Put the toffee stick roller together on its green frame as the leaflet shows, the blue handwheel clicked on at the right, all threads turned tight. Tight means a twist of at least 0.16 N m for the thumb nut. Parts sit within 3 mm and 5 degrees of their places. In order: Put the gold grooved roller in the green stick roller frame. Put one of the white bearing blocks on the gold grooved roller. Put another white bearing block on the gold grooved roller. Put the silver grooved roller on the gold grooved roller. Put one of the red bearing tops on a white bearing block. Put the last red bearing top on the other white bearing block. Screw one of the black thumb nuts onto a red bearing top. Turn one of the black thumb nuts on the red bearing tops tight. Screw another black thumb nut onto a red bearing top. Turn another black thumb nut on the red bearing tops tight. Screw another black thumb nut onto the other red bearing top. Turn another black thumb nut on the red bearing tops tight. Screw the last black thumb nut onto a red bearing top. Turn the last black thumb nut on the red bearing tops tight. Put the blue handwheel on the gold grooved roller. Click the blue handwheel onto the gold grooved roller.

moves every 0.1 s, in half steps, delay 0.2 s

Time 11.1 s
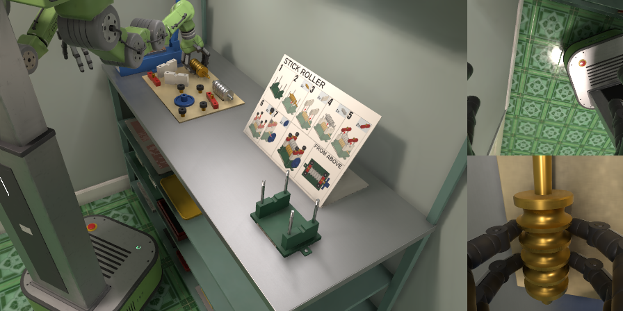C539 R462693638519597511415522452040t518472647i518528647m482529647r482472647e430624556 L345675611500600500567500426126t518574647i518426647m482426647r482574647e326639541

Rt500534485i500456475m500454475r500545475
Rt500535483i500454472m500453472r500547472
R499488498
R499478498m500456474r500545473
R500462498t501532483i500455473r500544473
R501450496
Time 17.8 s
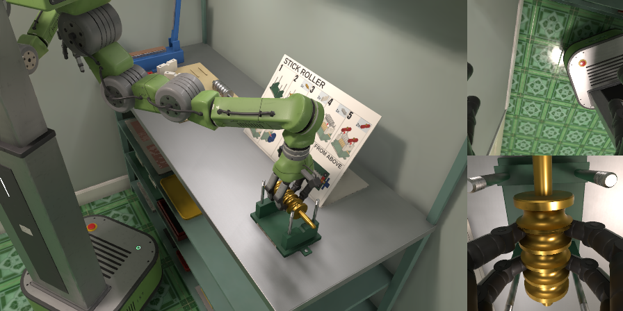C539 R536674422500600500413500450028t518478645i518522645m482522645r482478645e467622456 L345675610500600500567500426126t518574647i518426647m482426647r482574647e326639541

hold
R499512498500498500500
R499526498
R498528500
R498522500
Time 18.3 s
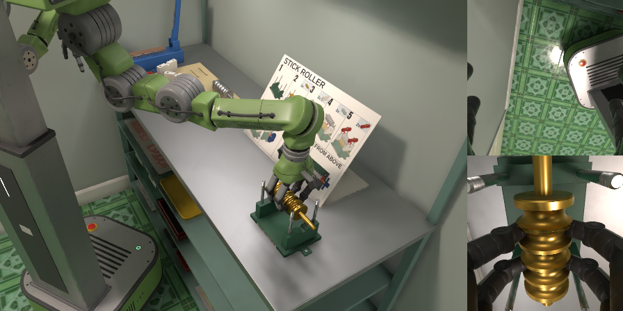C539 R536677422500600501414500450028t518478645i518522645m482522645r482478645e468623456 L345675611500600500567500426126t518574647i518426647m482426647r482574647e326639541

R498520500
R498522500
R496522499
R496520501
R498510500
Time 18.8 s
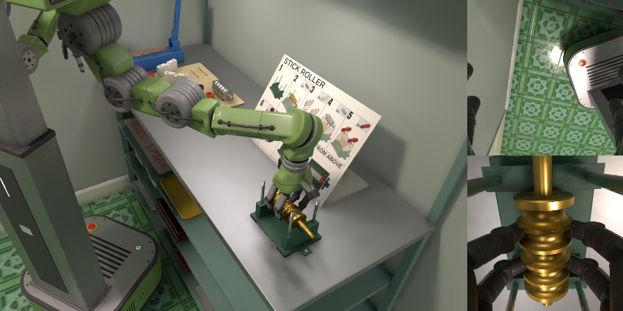C539 R536684422500600500414500450028t518478645i518522645m482522645r482478645e468627456 L345675611500600500567500426126t518574647i518426647m482426647r482574647e326639541

hold
hold
Rt500514494i500473488m500474489r500526488
Rt500475500i500514501m500514501r500486501
Rm500515501
R498498501t501473499i500515501r500485500
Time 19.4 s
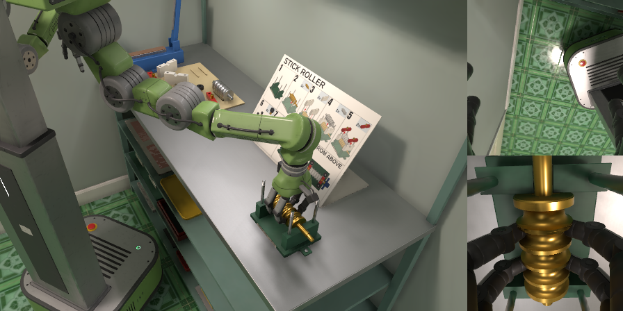C539 R536686422500600500414500450028t518478645i518522645m482522645r482478645e467628457 L345675611500600500567500426126t518574647i518426647m482426647r482574647e326639541

Rt500490499i500516500m500517500r500485499
R496500499t500504500i500514499m500512499r500490499
Rt500509502i500506500m500504500r500496501
R498500500t500508502i500500501m500499501r500501501
Ri500496501m500496501
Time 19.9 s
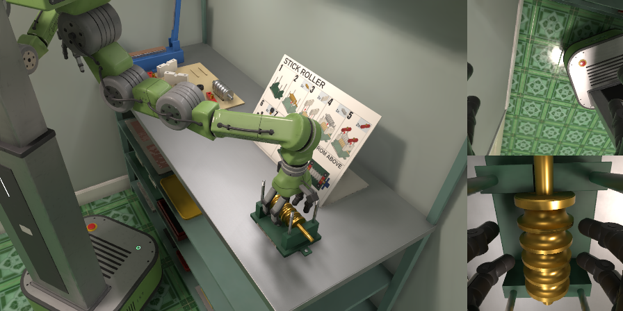C539 R536686422500600500414500450072t518453644i518540645m482541646r482459645e467628457 L345675611500600500567500426126t518574647i518426647m482426647r482574647e326639541

Rr500502501
hold
hold
R496470499500498500500t500503500i500497500m500497500r500503500
R496440501500492500500t500508500i500492500m500492500r500508500
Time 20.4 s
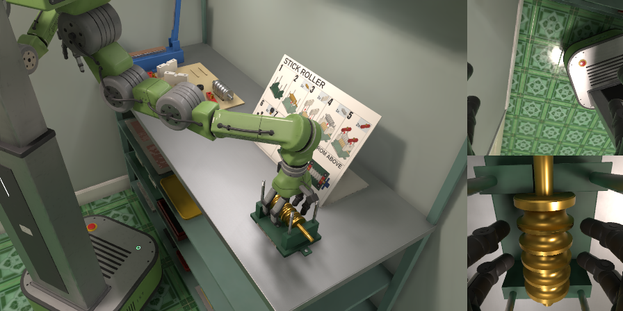C539 R536687422500600500414500450063t518461646i518540646m482540646r482460647e467629457 L345675611500600500567500426126t518574647i518426647m482426647r482574647e326639541

R497414503500482498500t500512500i500488500m500488500r500512500
R495402511500472500500t500512500i500488500m500488500r500512500
R489398528500464500500t500510500i500489500m500489500r500511500
R485408548500460502500t500509498i500487497m500487497r500514497
R477438573500460502500t500501500i500499500m500499500r500502500e479476538
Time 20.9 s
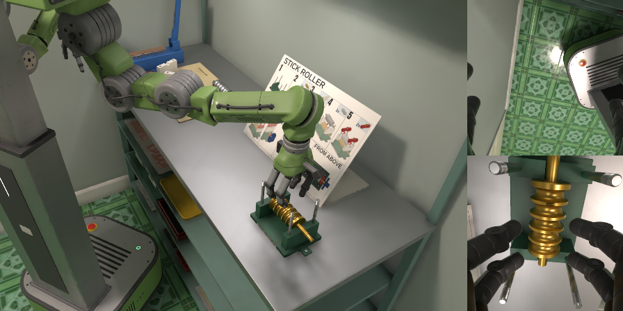C539 R535668424501600500423500437039t518473646i518528646m482528647r482472647e467620457 L345675610500600500567500426126t518574647i518426647m482426647r482574647e326639541

R472470594501460502500t500502500i500498500m500497500r500503500
R471496604501460502500t500512496i500484495m500483494r500517494
R473510607501460502500t500500501i500500501m500500501r500499501e465518551
R473522607501462502500r500496501e466532549
R472528602501464502500
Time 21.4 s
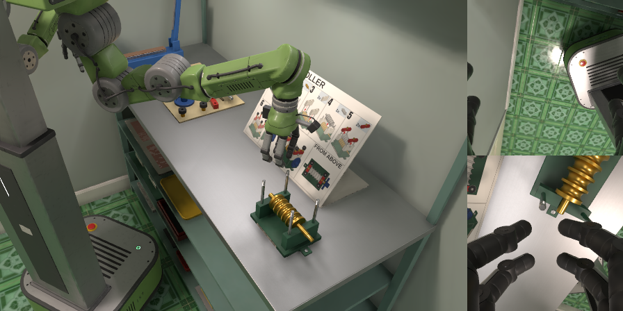C539 R530657446501600499451500413015t518484644i518515644m482514644r482486644e460615468 L345675611500600500567500426126t518574647i518426647m482426647r482574647e326639541

R474530603501464502500
R474534603501464502500e470536540 Le500498500
R472536602502466500500e473544537 Le500496500
R470534600502468500500e473542535
R468534599502468500500
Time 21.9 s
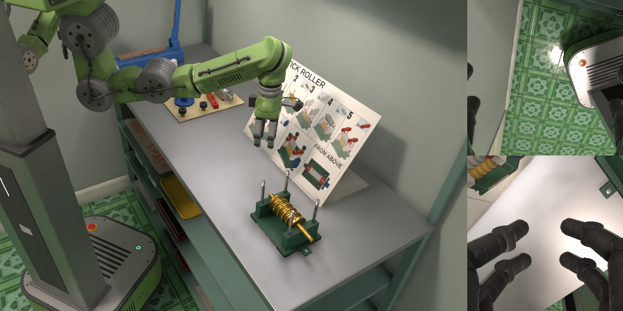C539 R523665474500600499482499402028t518478647i518522646m482522647r482478646e450624480 L345675611500600500567500426126t518574647i518426647m482426647r482574647e326639541

R466534599502468500500
R463534596502470500500
R461534596502472500500
R459532593500474500500
R455530594502474500500
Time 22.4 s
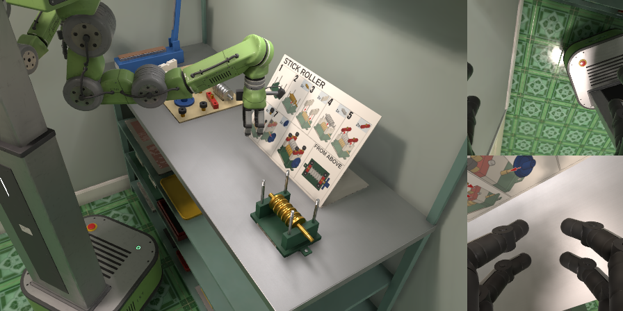C539 R515675501500600500511500401029t518478647i518522647m482522647r482478646e442633489 L345675611500600500567500426126t518574647i518426647m482426647r482574647e326639541

R451526593502474500500
R447520592502474500500
R445514592501476502500
R443508591502476500500
R441502591502478500500
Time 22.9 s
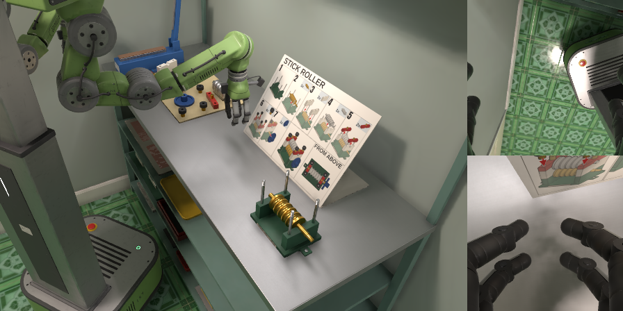C539 R502682526500600500535500406029t518478647i518522647m482522647r482478646e435639495 L345675611500600500567500426126t518574647i518426647m482426647r482574647e326639541

R440498590502480500500
R440496590502480500500
R438494588502480500500
R437490586501482502500
R436486588502484500500
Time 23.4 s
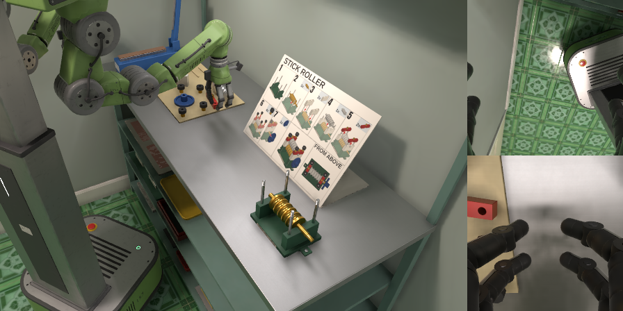C539 R487683551501600500553499415029t518478647i518522647m482522647r482478646e431640502 L345675611500600500567500426126t518574647i518426647m482426647r482574647e326639541

R436486588502484500500
R438488586502484500500
R438488586502486500500
R438488586502488500500
R437486586502488500500
